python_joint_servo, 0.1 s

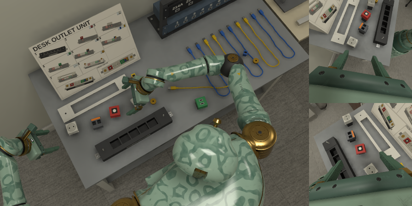R joints 85 26 -86 102 -124 65 -12, 503 32 141, 19 55 -82, 94 -33 -1, 110. L joints 67 70 -56 85 -97 99 -105, 497 377 167, 5 -57 -82, -100 -9 -1, 69. Torso joints 288. Base. Camera 34 164 1430, 29 -16 -94, -50 -86 -1
right.servo_j([1.479, 0.456, -1.495, 1.779, -2.162, 1.133, -0.206])
right.gripper.move(0.110)
left.servo_j([1.165, 1.219, -0.972, 1.484, -1.701, 1.723, -1.840])
left.gripper.move(0.069)
torso.move(0.288)
base.move(0.000, 0.000, 0.000)

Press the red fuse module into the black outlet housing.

right.servo_j([1.457, 0.456, -1.504, 1.773, -2.177, 1.115, -0.204])
right.gripper.move(0.070)
left.servo_j([1.165, 1.218, -0.972, 1.483, -1.701, 1.722, -1.841])
